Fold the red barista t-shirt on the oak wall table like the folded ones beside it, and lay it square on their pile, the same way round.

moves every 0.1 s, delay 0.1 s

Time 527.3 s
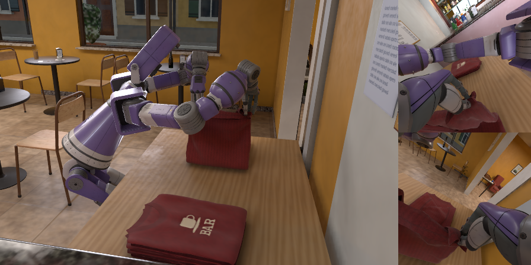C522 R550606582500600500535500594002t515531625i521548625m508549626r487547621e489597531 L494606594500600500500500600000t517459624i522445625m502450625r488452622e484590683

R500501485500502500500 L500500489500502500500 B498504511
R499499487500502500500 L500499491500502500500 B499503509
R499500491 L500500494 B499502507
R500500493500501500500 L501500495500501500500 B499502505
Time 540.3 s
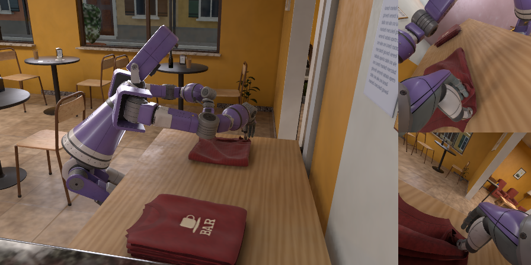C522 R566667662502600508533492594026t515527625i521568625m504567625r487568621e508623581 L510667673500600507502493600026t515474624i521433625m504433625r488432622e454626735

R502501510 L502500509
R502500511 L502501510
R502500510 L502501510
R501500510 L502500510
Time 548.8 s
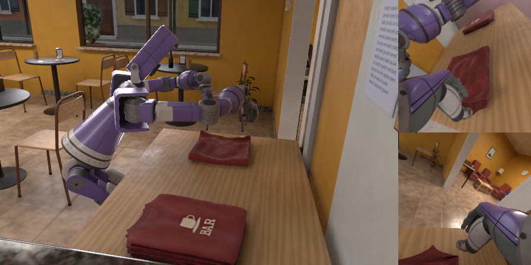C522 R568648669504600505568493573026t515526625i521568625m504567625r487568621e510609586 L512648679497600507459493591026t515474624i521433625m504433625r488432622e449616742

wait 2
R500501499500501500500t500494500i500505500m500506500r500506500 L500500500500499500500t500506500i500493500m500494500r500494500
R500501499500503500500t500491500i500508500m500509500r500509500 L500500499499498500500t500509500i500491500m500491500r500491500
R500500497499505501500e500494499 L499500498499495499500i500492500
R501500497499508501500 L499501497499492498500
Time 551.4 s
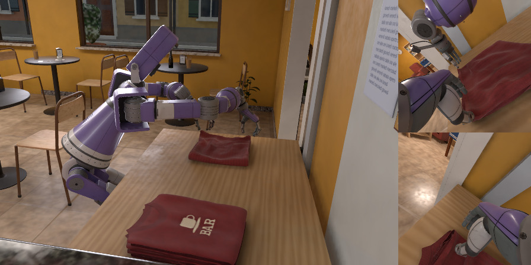C522 R568659657490599502598511481044t515517625i521576625m504576625r487577621e509608595 L508659669513599497403514519044t515483624i521424625m504424625r488423622e444625743

hold
hold
R500502500 L500502500
R500504500 L500504501
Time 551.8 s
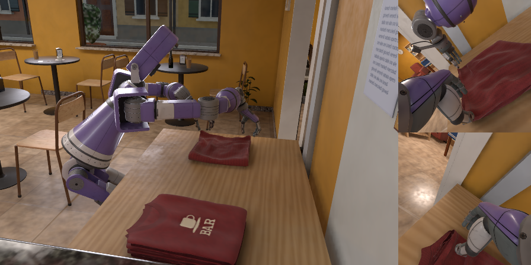C522 R568659657490599502598510481044t515517625i521576625m504576625r487577621e509608595 L508659669514599497403514519044t515483624i521424625m504424625r488423622e444625743

R499509501 L499509501
R499512501 L499512501e498502500
R499514501 L500514501
R499514500 L500513501
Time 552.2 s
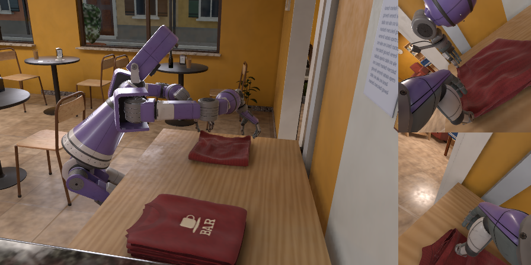C522 R568662657490599502598510481044t515517625i521576625m504576625r487577621e509609595 L508662669513599497403514519044t515483624i521424625m504424625r488423622e443626743

R499514500 L499515501
R499514500 L500514501
R500514500e500503501 L500514502
R500513500 L500513502
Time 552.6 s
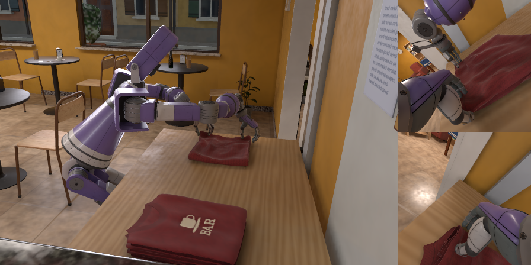C522 R567668657490599502598510481044t515517625i521576625m504576625r487577621e509613595 L508668670514599497403514519044t515483624i521424625m504424625r488423622e442629743

R500509500 L499510501
R499507500 L500506500
hold
hold
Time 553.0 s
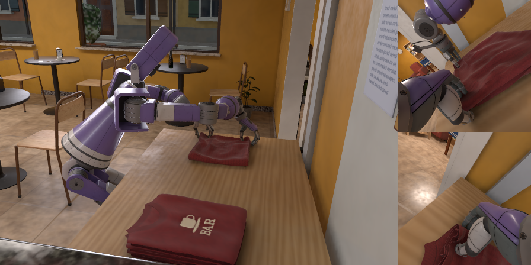C522 R567672657490599502598510481043t515518624i521576625m504576625r487577621e509613595 L508671670514599497403514519044t515483624i521423625m504424625r488423622e441631743

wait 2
Rt500501500 Lt501500501i500501500
R499504500t500506500i500496500m500495500r500495500 L501504500t500495501i500505500m500505500r500505500
R498504500 L502504500500500501500
R498504500i500496500m500495500 L503505500i500505500m500505500r500505500
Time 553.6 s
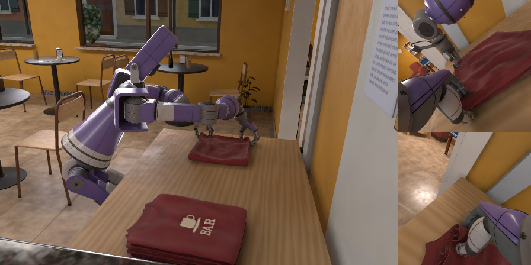C522 R567672657490599503598511481039t514520624i521574625m504574625r487574621e509614595 L508671670513599497403514519041t514482625i521426626m504426625r488426622e441631743

R498504500499500499500t500505500i500496500m500495500r500496500 L505505500501499501500t501494500i500505500m500505500r500505500
R498504500i500496500m500495500r500496500 L504505500t501493500i500506500m500505500r500505500
R498504500t501504500i500496500m500495500r500496500 L504505500i500506500m500505500r500505500
R498504500t501505500i500496500m500495500r500496500 L504505500500500501500t500493500i500506500m500506500r500505500
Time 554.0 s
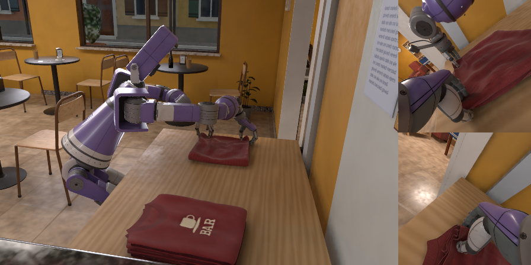C522 R566672657490600502598510481030t514523624i521569625m504568625r487569621e509613595 L509671670512599498403512519033t515479625i521431626m504431626r488432622e443631742

R497505500500500499500i500496500m500495500r500496500 Lt500492500i500507500m500506500r500505500
R497505500t500505500i500496500m500495500r500496500 L503505500t500492499i500507499m500506499r500505500
R497505500499500499500t501505500i500496500m500495500r500496500 L503505500500500501500t500492499i500507499m500506499r500505500
R497505500t501505500i500496500m500494500r500496500 L503505500500500502500t500493499i500507499m500506499r500505500
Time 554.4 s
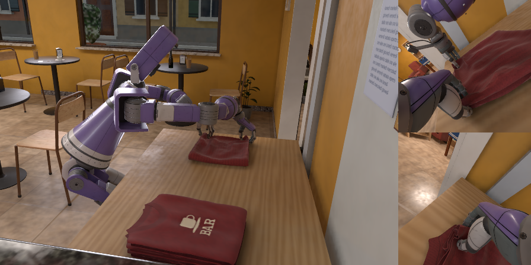C522 R565671658491600503598509481021t514527624i521564625m504562626r487564621e509613594 L510672670512599498403512519020t515472625i521437626m504437625r488438622e444631742

R497505500499500499500t501505500i500496500m500494500r500496500 Li500501500m500505500r500505500
R497506500t500505500i500495500m500494499r500496500 L502505500501500503500t501494500m500505500r500505500
R497506500t500506500i500495500m500493499r500496500 L502505500t501495500m500505500r500505500
R497506500t500506500i500495500m500493499r500496500 L503505500t501494500m500506500r500505500
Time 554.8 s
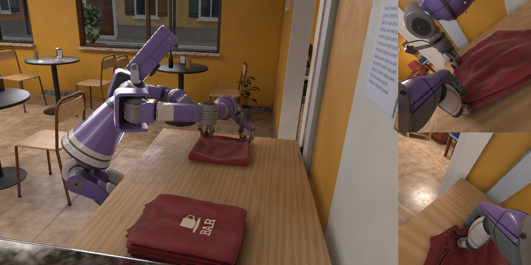C522 R564671658492600502598508481012t514531625i521560626m504558626r487559621e509613594 L511671669510599498402511519011t514467625i521440625m504442626r488445622e445630741

R497506500499500499500t500501500i500494500m500498499r500495500 L503505501500500502500t500492499m500501499r500505500
Ri500493499r500495500 Lt500495499i500499500m500502499r500501500
Ri500492499r500495500 Lt502483494i499507498m500505498
Rt500504499i500494499m500498499r500494500 Lt503471488i499513496m501510497
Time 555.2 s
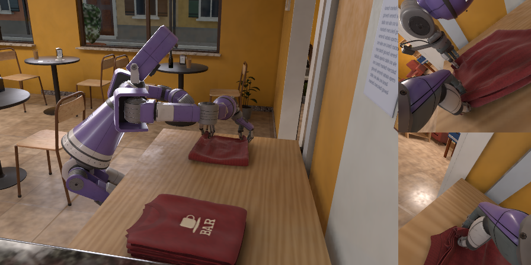C522 R563671658494600501598507481010t515532625i521556627m504557626r487554622e509613593 L512671669509600498402510519008t515465625i521441625m504443625r488448622e446630741

Rt502517495i499490496m500495498 Lt504464482i499518493m501512495
Rt503529489i498483492m500491496 Lt504467483
Rt504537483i498479490m501489495
hold
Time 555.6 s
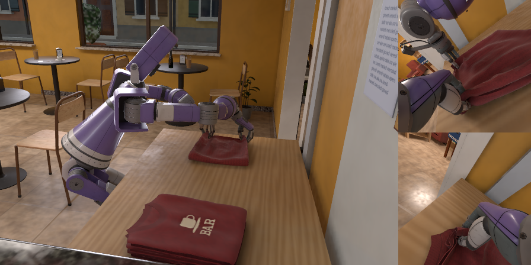C522 R563671658493600501598507481005t514534625i520553626m504553625r487551622e509613593 L512671669510600498402510519003t516461624i521442625m504444626r488447622e446630741

Lr500501499
Rr502493497
Rt505536483i499479490
Lr500501500
Rm500491496
hold
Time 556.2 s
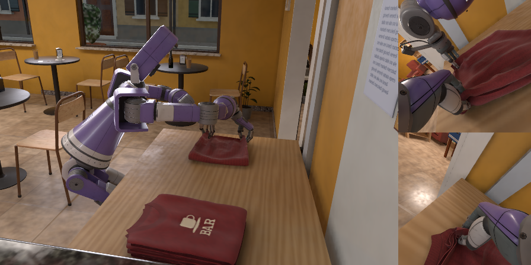C522 R563671658493600501598507481004t515534624i520554626m504552625r488548622e509613593 L512671669510600498402510519002t516461624i521442625m504444626r487448622e446630741

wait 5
R501505499501501500500 L500503500501500501500
R500502499 L499501500
R500497498502501500500 L500496499503500502500
R500492498502501499500 L500491499504500502500
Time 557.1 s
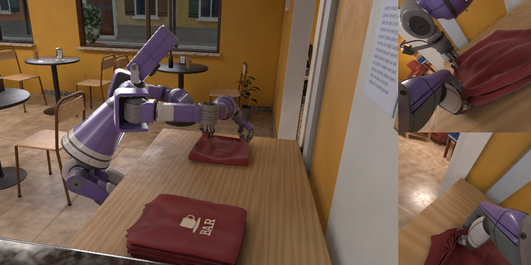C522 R563671658493600503598507481004t515534625i520553626m504552625r488548621e509613593 L512671669509600499402509519002t516461624i521442625m504444626r487448622e446630741

R500488498503501499500 L500486498504500501500e509488498
R500485498504501499500 L500484498504500500500
R500483498504500499500 L500484498504500500500
R500484498504500498500 L500485498504500501500
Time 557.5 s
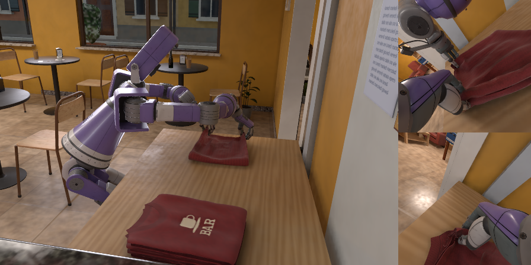C522 R563666657495600507598506480003t515534625i520553626m504552625r488548621e510612590 L512665669508600505402507520002t516461624i521442625m504444625r487448622e449626739

R500485498503501499500 L500485499503500501500
R500487499503501499500 L500486499503501501500
R500489499 L500490499503501501500
R500493499502501500500 L501493499
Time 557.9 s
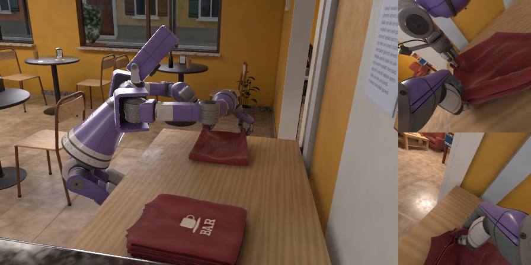C522 R563660657497599512598505479003t515534625i520553626m504552625r488548621e510609586 L512660669507599510402505521002t516461624i521442625m504444625r487448622e453623738

hold
L500499500
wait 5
R500499500 L500499500
R500498499 L500498499501500500500
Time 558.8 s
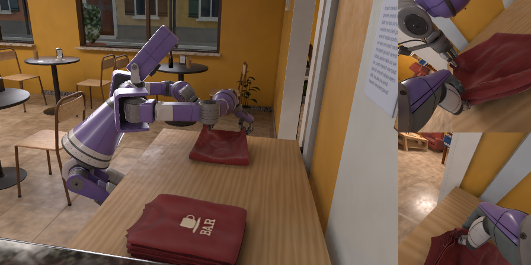C522 R563658656497599513598506479003t515534625i520553626m504552625r488548621e510609585 L512658668507599511402505521002t516461624i521442625m504444625r487448622e454621737

R500495498501500499500 L500495499
R500493497502501499500e500494494 L500494498502501499500
R501491496503502499500 L500491497503501499500
R501489495503502499500 L500490496504501500500
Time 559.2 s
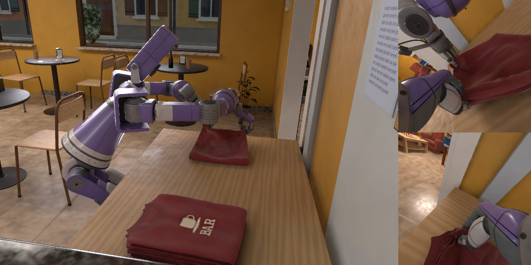C522 R563657656498599514598505479003t515534625i520553626m504552625r488548621e510608584 L512657668508599512402505522002t516461624i521442625m504444625r487448622e455620737

R501488494504502499500 L501487495504502500500
R501485493504502499500 L502485496504502500500
R501482492505503499500 L502482495505502499500e510484493
R501480491505503498500 L503480494506503499500
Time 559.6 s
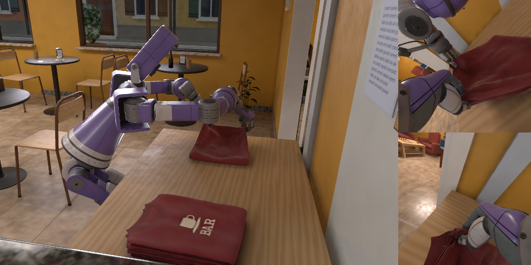C522 R563652654500598520597504476003t515534625i520553626m504552625r488548621e510606580 L513652666509598517403505524002t516461624i521442625m504444625r487448622e458617734

R502478489506504498500 L503478493507503499500
R502477488507504498500 L504477495507503499500
R503475487507505498500 L505474496507504499500
R503473486507506497500e497489484 L506473496507505499500
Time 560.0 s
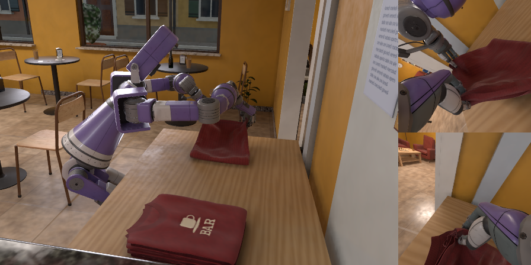C522 R564643650505596528596504471003t515534625i520553626m504552625r488548621e509604573 L514643664512596526404504529002t516461624i521442625m504445625r487448622e462610730

R503473486507506497500 L507473497507506498500
R504473485506507497500 L509473497507507498500
R505473484506508497500 L510473497507507498500
R506473484506508497500 L510473497507507498500e503481494
